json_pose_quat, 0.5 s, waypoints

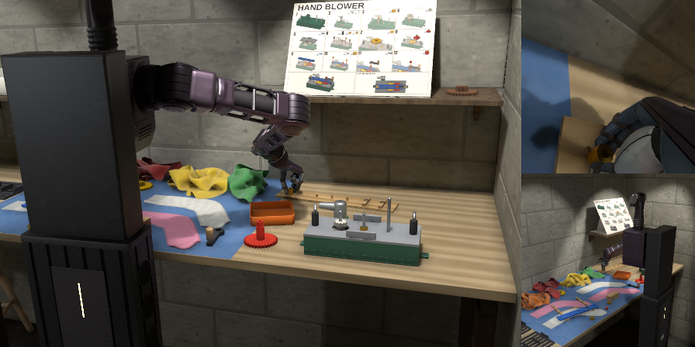R 531 -330 22, 0 0 -100, 73 -69 0, 12, tips 13 25 104, 20 51 105, 5 49 105, -8 33 49, -17 34 44. Base. Camera -1067 -665 579, 92 25 -29, 25 -97 -4
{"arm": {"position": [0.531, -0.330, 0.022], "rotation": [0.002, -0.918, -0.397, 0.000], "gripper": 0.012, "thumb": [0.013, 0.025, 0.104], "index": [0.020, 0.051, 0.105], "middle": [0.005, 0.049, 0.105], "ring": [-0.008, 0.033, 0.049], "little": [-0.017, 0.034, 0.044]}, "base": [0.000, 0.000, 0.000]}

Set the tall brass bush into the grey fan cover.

{"arm": {"position": [0.514, -0.344, 0.042], "rotation": [0.002, -0.921, -0.391, 0.000], "gripper": 0.000, "thumb": [0.014, 0.039, 0.100], "index": [0.018, 0.043, 0.103], "middle": [0.004, 0.044, 0.102], "ring": [-0.009, 0.034, 0.047], "little": [-0.018, 0.035, 0.043]}}
